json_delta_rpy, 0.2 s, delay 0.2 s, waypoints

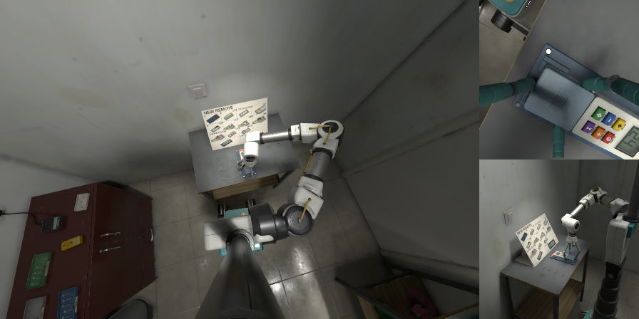R 370 -115 32, 1 0 -100, 99 13 1, 64, tips 0 -38 200, 33 19 200, -34 19 200. Base. Camera 49 -15 1066, 36 -5 -93, -14 -99 0

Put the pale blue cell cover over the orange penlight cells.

{"arm": {"position": {"x": 0.1, "y": 0.1, "z": 3.1}, "rotation": {"roll": 0.0, "pitch": 0.5, "yaw": -0.7}, "grip": 0.37, "thumb": {"thumb_x": 0.0, "thumb_y": -1.2, "thumb_z": 0.0}, "index": {"index_x": 1.1, "index_y": 0.0, "index_z": 0.1}, "middle": {"middle_x": -0.5, "middle_y": 0.3, "middle_z": 0.2}}, "base": {"forward": 0.0, "left": -0.4, "turn_left": 0.0}}
